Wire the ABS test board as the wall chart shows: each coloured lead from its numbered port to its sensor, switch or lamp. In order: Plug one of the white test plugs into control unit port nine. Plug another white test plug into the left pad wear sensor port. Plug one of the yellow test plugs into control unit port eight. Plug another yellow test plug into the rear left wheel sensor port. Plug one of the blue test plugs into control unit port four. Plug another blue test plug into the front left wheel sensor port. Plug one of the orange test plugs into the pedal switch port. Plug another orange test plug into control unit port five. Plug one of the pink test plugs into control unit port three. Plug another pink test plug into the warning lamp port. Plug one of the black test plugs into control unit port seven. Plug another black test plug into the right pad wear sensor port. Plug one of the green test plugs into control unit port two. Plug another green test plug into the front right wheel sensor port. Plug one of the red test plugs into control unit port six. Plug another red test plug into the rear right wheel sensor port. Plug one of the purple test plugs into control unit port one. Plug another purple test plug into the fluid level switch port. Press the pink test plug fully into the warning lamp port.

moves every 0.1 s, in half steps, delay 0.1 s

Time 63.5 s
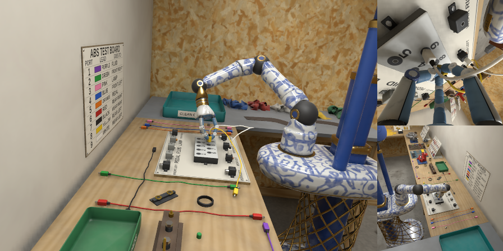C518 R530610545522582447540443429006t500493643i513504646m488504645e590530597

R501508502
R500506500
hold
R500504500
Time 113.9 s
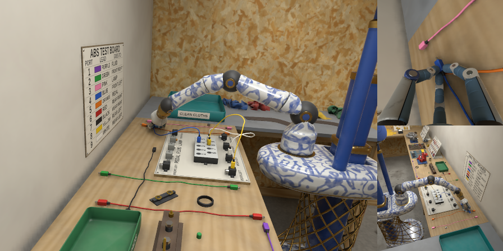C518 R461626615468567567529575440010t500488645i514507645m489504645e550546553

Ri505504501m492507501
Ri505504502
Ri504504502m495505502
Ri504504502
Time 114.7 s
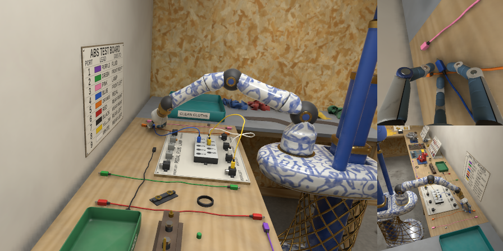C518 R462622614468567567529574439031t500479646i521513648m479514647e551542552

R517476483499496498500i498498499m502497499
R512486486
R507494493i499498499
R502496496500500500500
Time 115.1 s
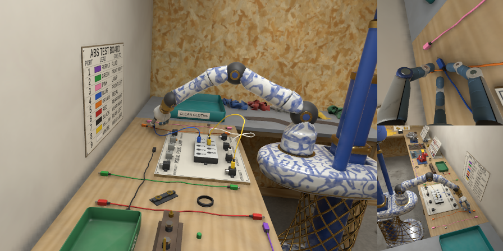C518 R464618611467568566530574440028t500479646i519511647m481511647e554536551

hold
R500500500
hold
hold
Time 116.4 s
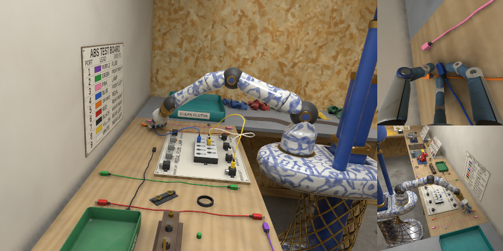C518 R460625618462567564534575442026t500479646i519510646m482509646e552543555

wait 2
Ri500502501m498503502
Rm498504502
hold
R497504507i500503501m498505502
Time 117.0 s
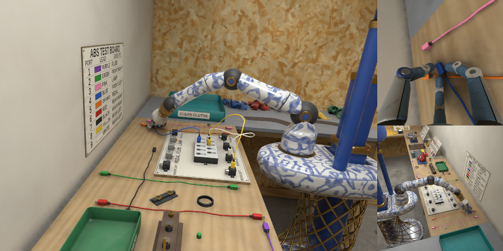C518 R460625618462567564534575443025t500479646i518509646m483509646e551544555

R494504512499500498500m497505502
R494506512
R496510508m496505503
hold
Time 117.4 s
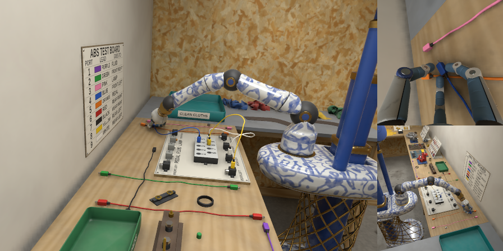C518 R459625619462567564534574442025t500479646i518510646m483509646e551546557

hold
Ri501503501m495506503
hold
R499508506i501504501m494507503
R499510508500494497500
R498510511500488497500m494507503
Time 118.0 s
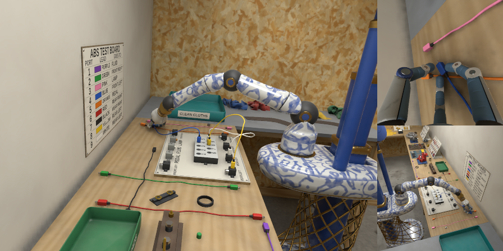C518 R459625620462567564534574443025t500479646i518510646m483509646e552545557

R499512513500488500500m493507503
R498514511500492500500
Ri503504501
Ri503504502m494508504
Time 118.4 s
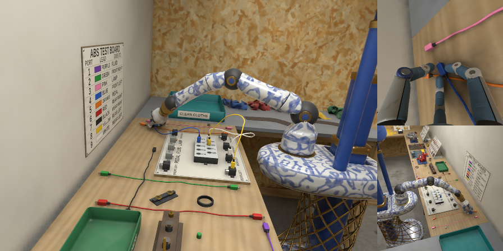C518 R459625621457567561539574445024t500479646i517510646m482509646e552544559

Rm493509504
Ri504505502
Rt500503500i500502502m498504503
Rt500505500i497499501m502500501
Rm503500501
Rt500505500i496499500m504500501
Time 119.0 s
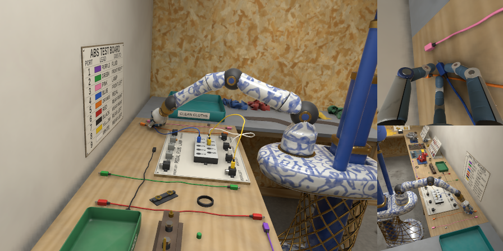C518 R459626621457567561539574445019t500482647i516507646m483507646e552544559

Rt500505500i501503500m504501501
Rt500505500m504501501
Rt500505500m500504501
Rt500508496i488496495m511498495
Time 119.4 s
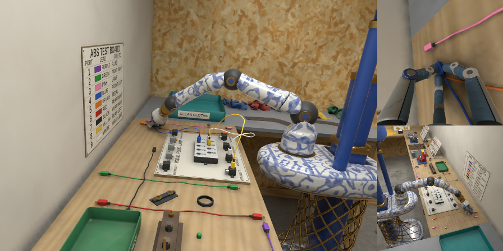C518 R458626621457567561539574445013t500487647i515506646m486504646e552545559

Rt500513492i480491490m519493490
Rt500508495i486494494m513496494
Rm513496494
Rt500509496i486494494m514496494
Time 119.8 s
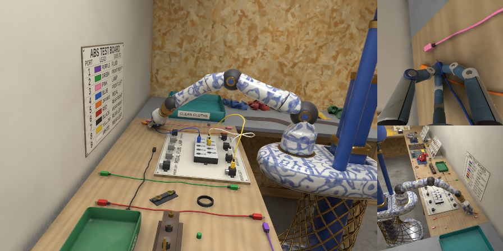C518 R458626621457567561539574446010t500489645i513505645m487503645e552545559

R501504502t500510495i485494493m515496493
Ri484493492m516495492
Rt500511494i483493491m517494491
Rt500512494i482492490m518494490
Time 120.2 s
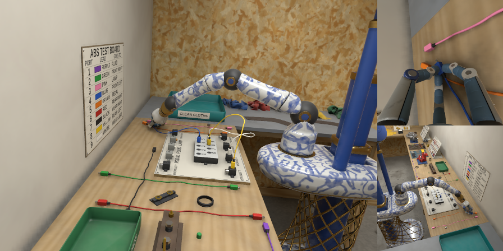C518 R458626621457567561539574446009t500490646i513505646m487503646e552545559

Rt500513493i481492489m519493489
Ri480491488m520493488
Rt500514492i479490487m521492487
hold
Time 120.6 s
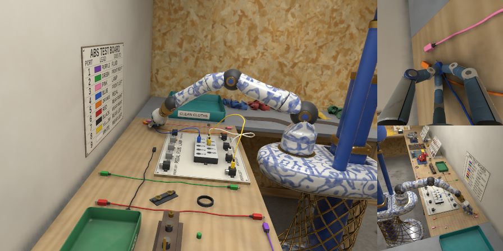C518 R458626621457567561539574446009t500490645i513505646m487503645e552545559

Rt500515491i477489486m523491486
R500500500500500500500t500516491i476489485m524491485
Rt500517490i475488484m524490484
Ri474488483m525490483
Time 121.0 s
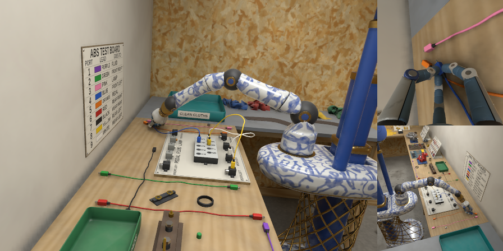C518 R458626622457567561539575446007t500491645i513505646m488503645e552545559

Rt500517489i473487481m526489482
R500500500
Rt500518488i471486479m527488480
hold
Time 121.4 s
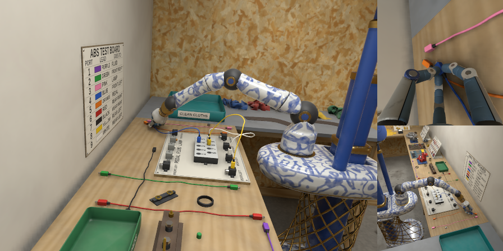C518 R458626622457567561539575446007t500492644i513505646m488503645e552544559

hold
hold
Rt500514491i475488483m524490484
Rt500502497i487495492m512497493
Rt500490502i501503499m498505500
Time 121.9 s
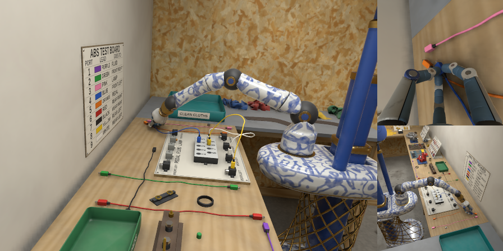C518 R458626622457567561539575446007t500493644i513505646m488503645e552544559

Rt500487503i505506501m494507501
Rt500486503i505507501m493509502
Rt500493502i504506502m493509503
Rt500498500i504505501m493509503
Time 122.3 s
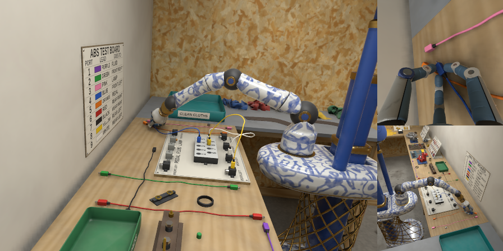C518 R458626622457567561539575446022t500478646i517509646m485506645e552544559

Rt500501500i504505501m493509503
Rm493510503
Rm493510503
R500496497i503504502m492511504
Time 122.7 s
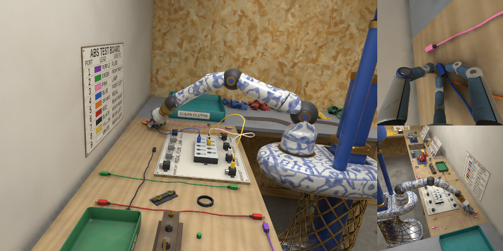C518 R458625622457567561539575446025t500479647i519510646m484508645e552544559

R501482494499500498500i503504502
R508472487i501502501m493510503
R517470479i498498500
R518476477i498497499m502496499
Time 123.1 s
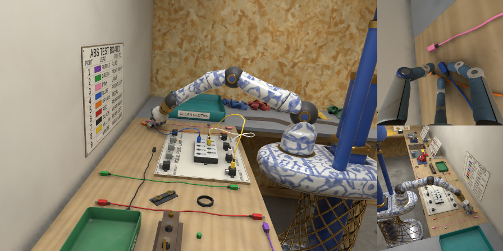C518 R460621620457567561539574445034t500479647i521514648m477518648e554538557

R513486484i498497499m505493498
R507494493
hold
Rm502498500
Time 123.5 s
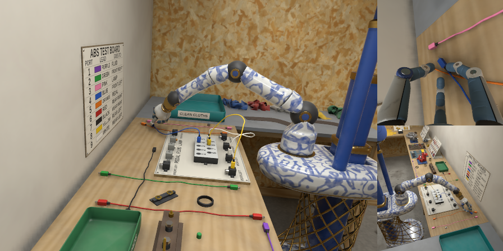C518 R462618617457567561539574446028t500479647i519511647m480512647e555535555

R500500500m501499500
hold
hold
R496506505500496500500
R494512512500490500500
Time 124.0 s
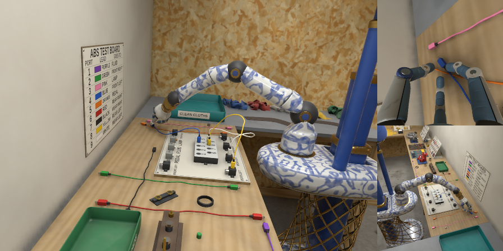C518 R462619617457567560540574446027t500479647i519511647m481511647e555536556

R490520517498486501500
R488524521500484503500
R488522521501486502500
R488520518500492500500
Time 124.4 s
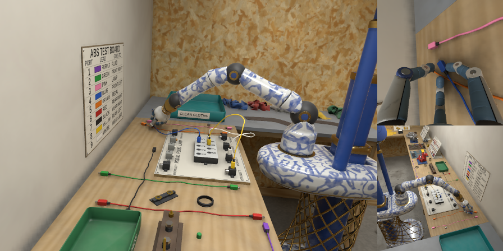C518 R459624621451567555545574450027t500479647i519511647m481511647e555539560

R489512512
R493510507
hold
Rm498504502
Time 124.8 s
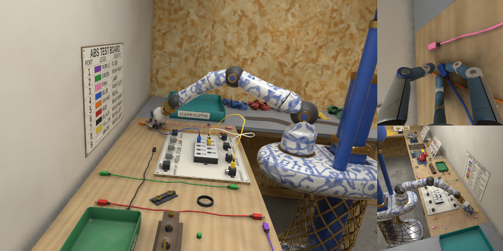C518 R458625622450567555545574450024t500479647i519510646m483508645e554542562

Rm497504502
Rm497505502
Rt500503500i498500500m500503502
Rt500505500i496499500m502501501
Rt500505500i496498500m502500501
Rt500505500i496498500m503500501
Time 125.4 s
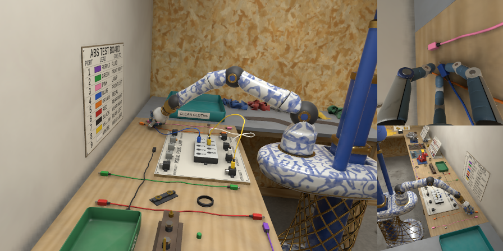C518 R457625622449567554545574450020t500482647i516509646m485507645e554542562

Rt500505500i496498500m503500501
Rt500505500i500501500m504501501
Rt500503500i499500500m501502501
Rt500506497i490495495m508498496
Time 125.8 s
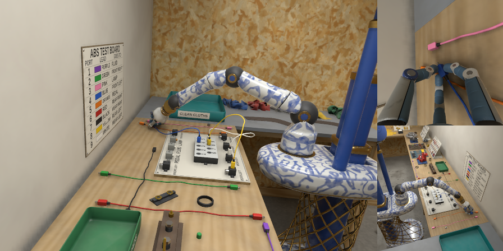C518 R457625622450567554545574450013t500488647i515508647m486505646e554542562

Rt500513493i480489489m518492490
Rt500519487i471485480m527487481
Rt500519488i471485479m528487480
hold
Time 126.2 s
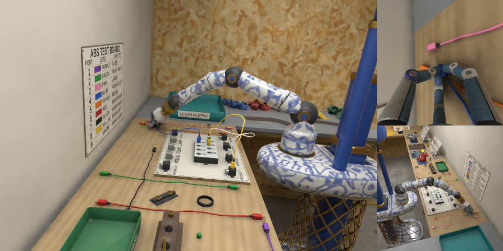C518 R458626623450567555545574450006t500493644i513505646m488503645e554542562

R500502500
hold
hold
R500480500
R500456497
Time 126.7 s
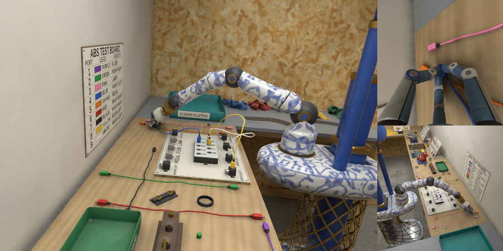C518 R458625623450567555545574451005t500494643i513505646m488503645e555541562

R506436481493500497500
R510430459485500496500
R516426433475502493500
R519426409466504490500
